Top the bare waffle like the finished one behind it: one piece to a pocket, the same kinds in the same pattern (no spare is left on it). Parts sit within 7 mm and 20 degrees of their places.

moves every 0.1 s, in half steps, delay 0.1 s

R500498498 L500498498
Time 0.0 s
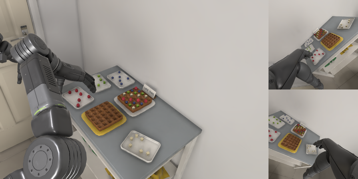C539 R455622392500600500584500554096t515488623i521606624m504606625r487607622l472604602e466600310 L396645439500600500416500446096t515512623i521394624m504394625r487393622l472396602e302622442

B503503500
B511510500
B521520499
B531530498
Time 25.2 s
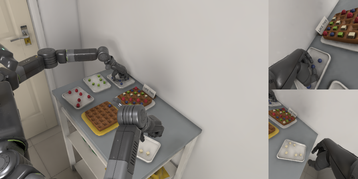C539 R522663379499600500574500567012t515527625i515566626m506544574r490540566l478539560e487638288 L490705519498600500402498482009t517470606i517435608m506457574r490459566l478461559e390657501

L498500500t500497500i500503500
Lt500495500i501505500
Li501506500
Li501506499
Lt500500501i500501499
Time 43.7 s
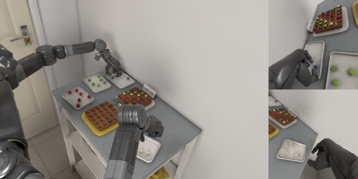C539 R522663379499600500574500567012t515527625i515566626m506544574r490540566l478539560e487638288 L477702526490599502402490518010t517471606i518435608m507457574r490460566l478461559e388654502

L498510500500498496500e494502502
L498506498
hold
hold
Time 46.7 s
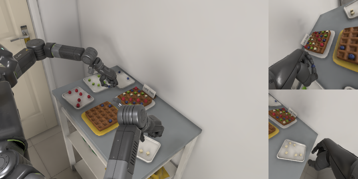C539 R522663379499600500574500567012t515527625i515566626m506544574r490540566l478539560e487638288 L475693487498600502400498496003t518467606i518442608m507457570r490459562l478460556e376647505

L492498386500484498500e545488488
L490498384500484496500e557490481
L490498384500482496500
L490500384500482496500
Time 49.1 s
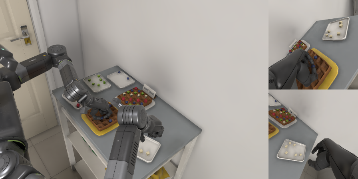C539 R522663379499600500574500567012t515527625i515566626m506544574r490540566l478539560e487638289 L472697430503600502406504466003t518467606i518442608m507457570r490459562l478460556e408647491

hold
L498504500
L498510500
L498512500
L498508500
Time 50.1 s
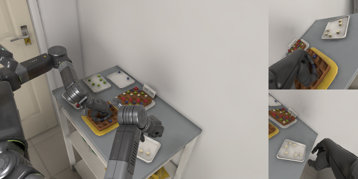C539 R522663379499600500574500567012t515527625i515566626m506544574r490540566l478539560e487638289 L472700430503600502406504465003t518467606i518442608m507457570r490459562l478460556e408648490

Li500501500
Lt500501500i500499500
L498500500t500502500i500498500
Lt500503500i500497500
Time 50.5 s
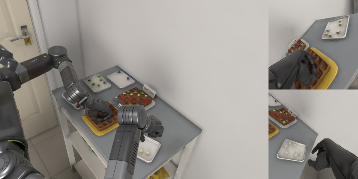C539 R522663379499600500574500567012t515527625i515566626m506544574r490540566l478539560e487638289 L472700430503600502406504466003t518467606i518442608m507457570r490459562l478460556e409648490

Lt500504501i499495500m500500501r500500501l500500501
hold
Lt500503500
Li500499500
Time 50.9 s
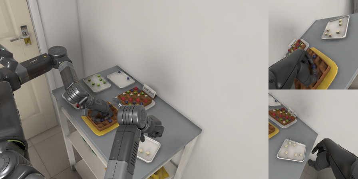C539 R522663379499600500574500567012t515527625i515566626m506544574r490540566l478539560e487638289 L472700430503600502406504465009t518471607i518437608m507457570r490459563l478460556e409648490

Lt500502500
Lt500501500
L496492502
L498488506500496500500
L503480524500482496500t500499500m500500501r500500501l500501501
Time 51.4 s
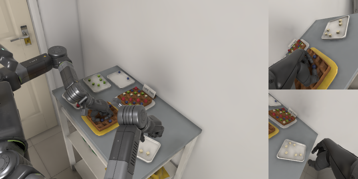C539 R522663379499600500574500567012t515527625i515566626m506544574r490540566l478539560e487638289 L472699430503600502406504465011t518473606i518436608m507457571r490459563l478460557e408648490

L510478544500470494500t500498500m500500502r500500502l501501502
L515482561500464492500m499500503l501501502
L518490573500462492500r500500502
L518496577499462490500r500501501l500500501e485500511
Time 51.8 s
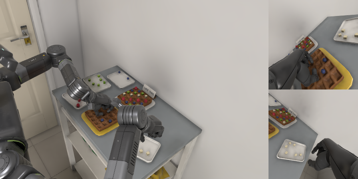C539 R522663379499600500574500567012t515527625i515566626m506544574r490540566l478539560e487638289 L475696440507600502416507446010t518471606i518436608m506457573r490459565l479461559e407647492

L520498577499460490500e488498509
L520498577500460492500
L520498575500462492500
L518498575500462492500
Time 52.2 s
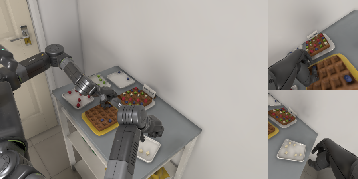C539 R522663379499600500574500567012t515527625i515566626m506544574r490540566l478539560e487638289 L480696456512599504435511425009t518471606i518436608m506457574r490460566l478461559e404648494

L518498575502462492500
L520498577501460490500
L520498577499460490500e506502496
L520498575500462492500
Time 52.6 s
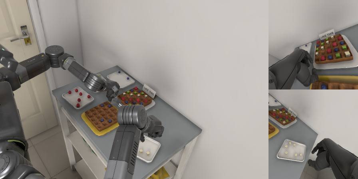C539 R522663379499600500574500567012t515527625i515566626m506544574r490540566l478539560e487638289 L485696472517598508460515409009t518471606i518436608m506457574r490460566l478461559e404650494

L520496575500462492500
L520498575499460490500
L520498575501460490500
L520498575502462492500
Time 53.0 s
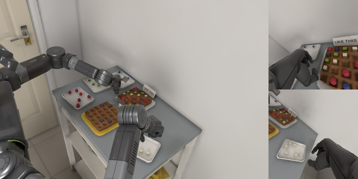C539 R522663379499600500574500567012t515527625i515566626m506544574r490540566l478539560e487638288 L490695489519597513488515402009t518471606i518436608m506457574r490460566l478461559e405650493

L520498577500462492500e521500483
L520498577499462490500e527498479
L520498575501460490500
L520502575502462492500
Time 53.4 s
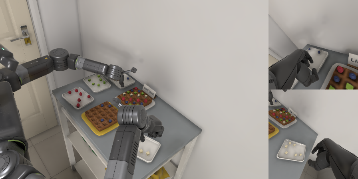C539 R522663379500600500574500567012t515527625i515566626m506544574r490540566l478539560e487638288 L495696505521596518517515403009t518471606i518436608m506457574r490460566l478461559e410651489

L520506575500466492500
L520516573500478494500
L518526569
L511524550
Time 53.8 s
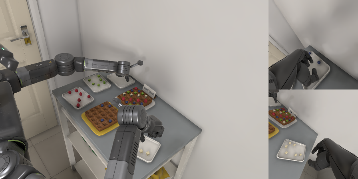C539 R522663379499600500574500567012t515527625i515566626m506544574r490540566l478539560e487638288 L499698521520595522537513408009t518471606i518436608m506457574r490460566l478461559e419653481

L506514530
L503504514
hold
hold
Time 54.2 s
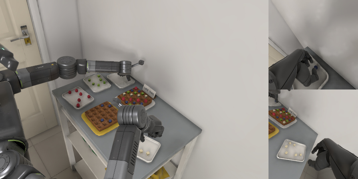C539 R522663379499600500574500567012t515527625i515566626m506544574r490540566l478539560e487638288 L501701526521595523537514408009t518471606i518436608m506457574r490460566l478461559e422655477

L496498500500498500500
hold
hold
hold
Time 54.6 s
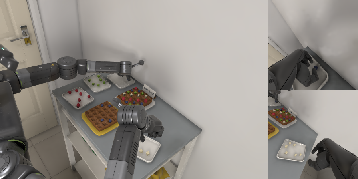C539 R522663379499600500574500567012t515527625i515566626m506544574r490540566l478539560e487638288 L501701526520595523538514408009t518471606i518436608m506457574r490460566l478461559e423655476

L498508502496502496500
L500518504492504494500
L498520504492502496500
L498514502
hold
